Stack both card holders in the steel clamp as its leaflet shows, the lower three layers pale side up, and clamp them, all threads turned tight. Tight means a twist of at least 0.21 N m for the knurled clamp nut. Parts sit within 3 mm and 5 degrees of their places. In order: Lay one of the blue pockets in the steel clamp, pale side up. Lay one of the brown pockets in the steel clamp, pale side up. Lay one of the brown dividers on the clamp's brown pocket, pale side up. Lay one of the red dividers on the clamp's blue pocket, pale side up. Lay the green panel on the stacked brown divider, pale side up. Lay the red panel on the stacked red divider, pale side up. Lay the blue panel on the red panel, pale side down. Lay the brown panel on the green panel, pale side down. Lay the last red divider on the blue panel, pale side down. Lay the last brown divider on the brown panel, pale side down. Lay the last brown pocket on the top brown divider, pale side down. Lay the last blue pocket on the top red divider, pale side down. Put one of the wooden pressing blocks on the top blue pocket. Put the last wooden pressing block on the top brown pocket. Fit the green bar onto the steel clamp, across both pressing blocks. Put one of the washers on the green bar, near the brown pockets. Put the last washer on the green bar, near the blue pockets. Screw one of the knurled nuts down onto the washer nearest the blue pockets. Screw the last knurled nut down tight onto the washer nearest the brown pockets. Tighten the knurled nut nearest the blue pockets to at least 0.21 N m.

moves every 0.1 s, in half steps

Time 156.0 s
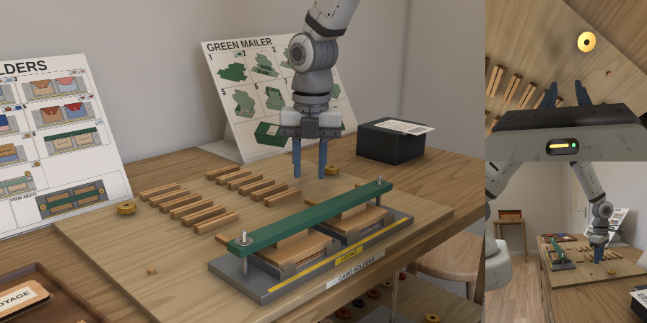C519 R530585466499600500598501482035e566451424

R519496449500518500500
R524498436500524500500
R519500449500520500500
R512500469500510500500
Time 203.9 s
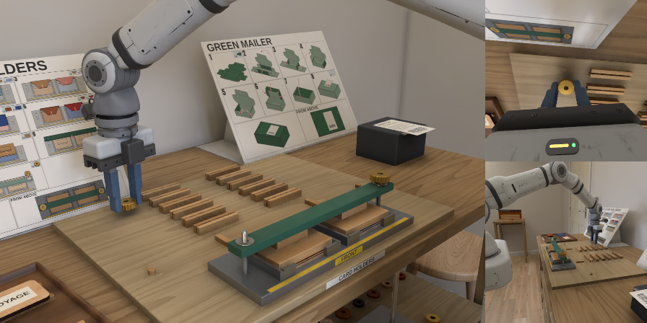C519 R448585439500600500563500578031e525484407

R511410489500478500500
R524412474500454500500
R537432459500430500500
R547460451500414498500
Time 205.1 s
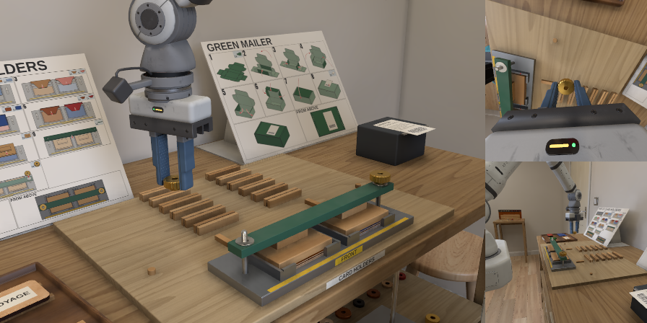C519 R476566411500600500409500542031e546449390

R550498446498402500500
R552498446498400500500
R552498446500400500500
R550500444500400500500
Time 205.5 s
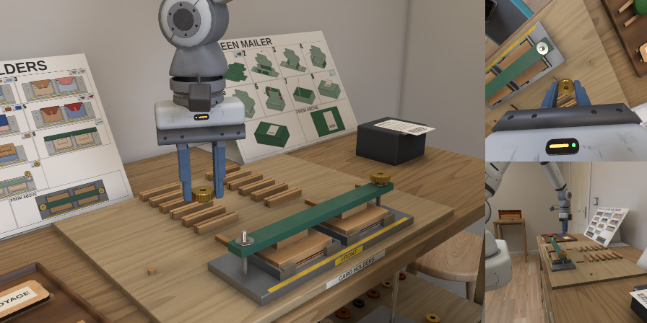C519 R487566399499600500405499469031e553443384

R550500446500402500500
R547498451500408500500
R543498457500420498500
R532500468498440498500
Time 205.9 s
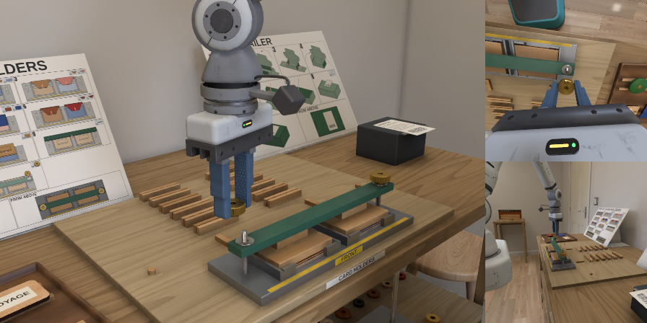C519 R497566388499600500445500416031e559438379

R519502481498462500500
R509508491500480500500
R504512496
R500510498
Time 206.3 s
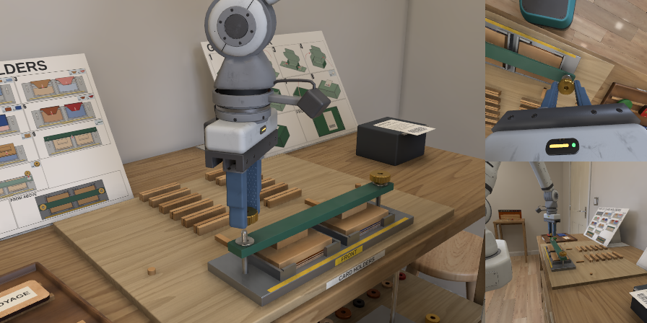C519 R500568386499600500462500407031e560438378

hold
hold
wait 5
R500502500
R498504500
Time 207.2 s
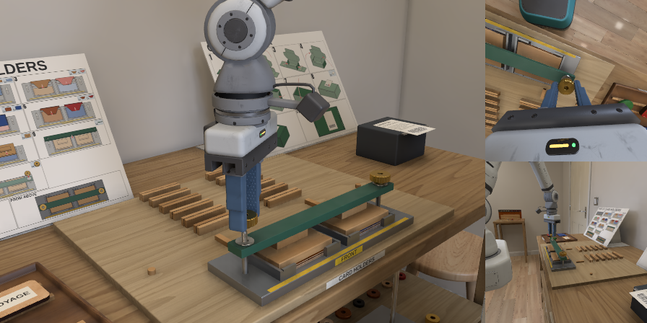C519 R500569386499600500462500408031e559438378

R498504500
R500504500
R500504500
R500504500
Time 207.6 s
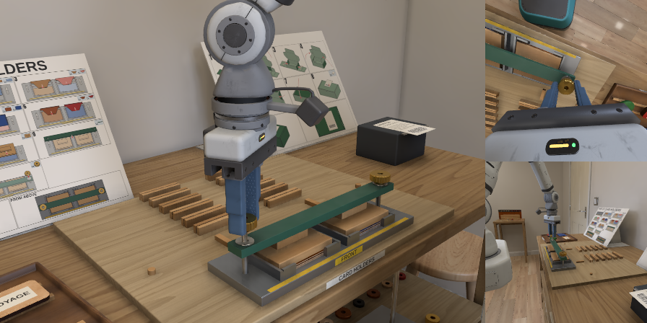C519 R500570386500600500462500408031e558439378

R500504500
R502504500
R502504500
R500504500
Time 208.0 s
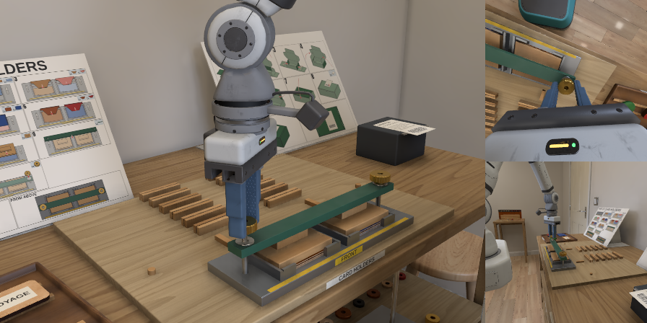C519 R500571386499600500462500408031e557439378

R500504500
R500504500
R500504500
R500504500
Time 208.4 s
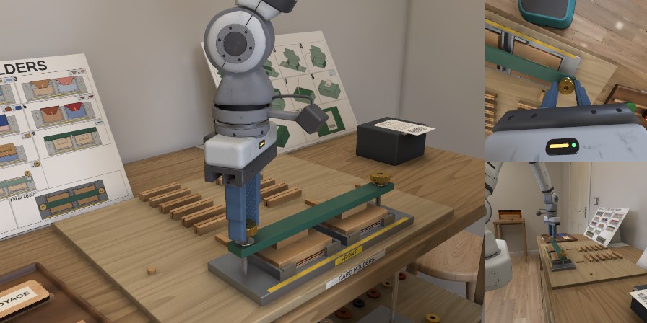C519 R500572386500600500462500408031e557440378

R500504500
R500500500
hold
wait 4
R500498500500508500500
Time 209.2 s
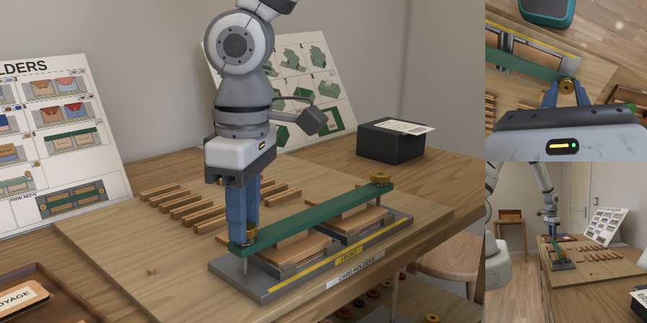C519 R500572386500600500461500408031e556440379

R500500500500550500500
R500500500500594500500
R500500500500614500500
R500500500500618500500
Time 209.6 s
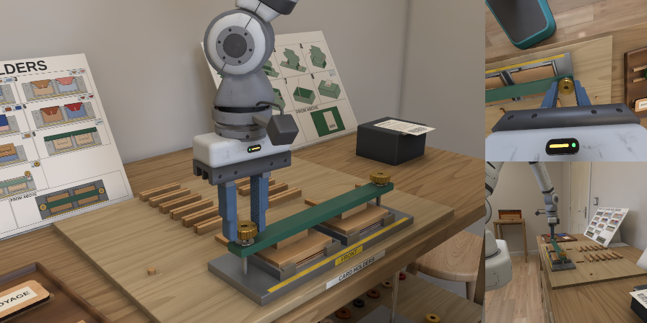C519 R500572386500600500412499453031e556440379

R500500500500620500500
R500500500500620500500
R500500500500620500500
R500500500500620500500
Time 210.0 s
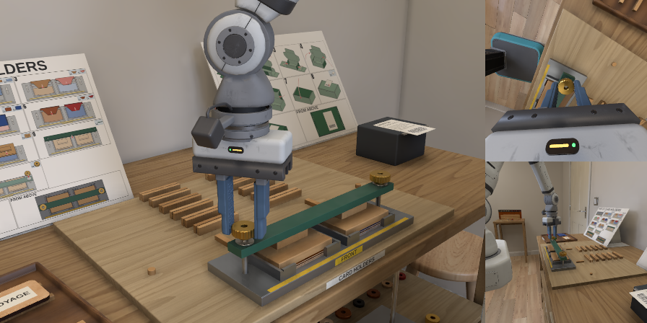C519 R500572386500600500408500540031e556440379

R500500500500618500500
R500500500500618500500
R500500500500620500500
R500500500500620500500
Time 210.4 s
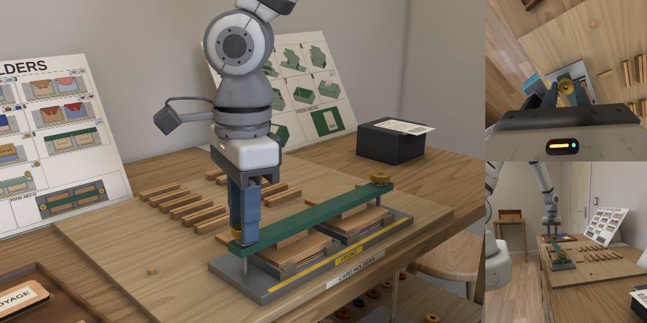C519 R500572386500600500474500596031e556440378

R500500500500620500500
R500500500500620500500
R500500500500618500500
R500500500500618500500
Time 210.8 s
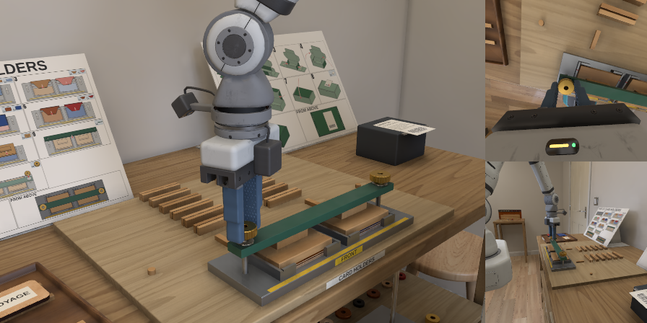C519 R500572386500600500558500581031e556440379

R500500500500620500500
R500500500500620500500
R500500500500620500500
R500500500500620500500
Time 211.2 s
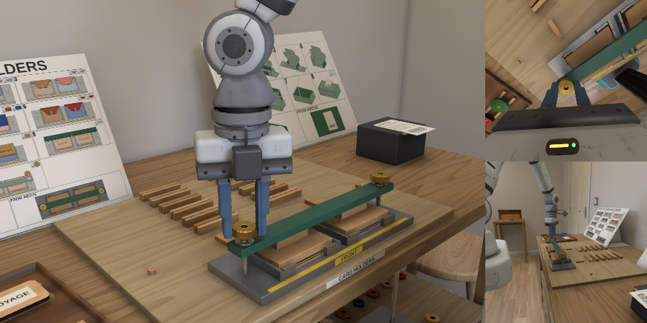C519 R500572386500600500600500505031e556440379

R500500500500618500500
R500500500500618500500
R500500500500620500500
R500500500500620500500
